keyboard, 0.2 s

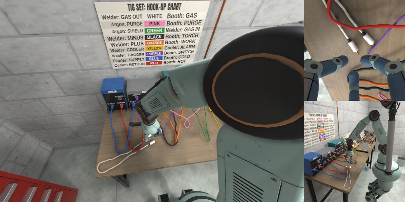R -3 577 292, 6 100 3, 51 -5 86, 26, tips 0 -21 147, 18 10 147, -18 10 146. Base. Head -8 46. Camera 685, 0 72 69, 100 0 0

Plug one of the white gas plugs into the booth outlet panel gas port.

> a12 f31 w11 q7 x1
